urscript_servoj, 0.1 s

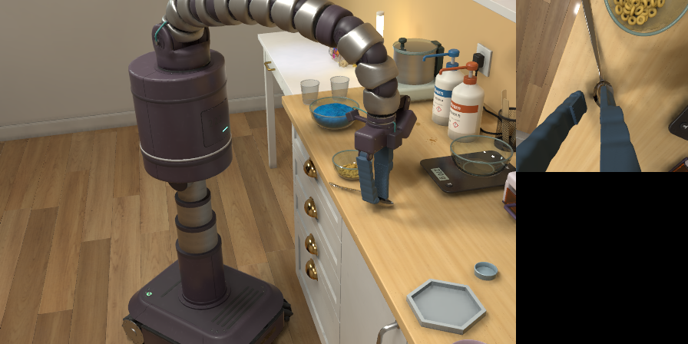R joints 16 26 -4 5 1 26 0, 735 -125 32, 4 -1 -100, 15 99 0, 28. Torso joints 283. Camera 1255 -1300 831, -52 69 -50, 82 57 -5
servoj([0.2744, 0.4576, -0.0697, 0.0922, 0.0248, 0.4520, 0.0049])
rq_move(193)
set_torso([0.283])

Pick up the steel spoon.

servoj([0.2740, 0.4618, -0.0679, 0.0886, 0.0206, 0.4523, 0.0119])
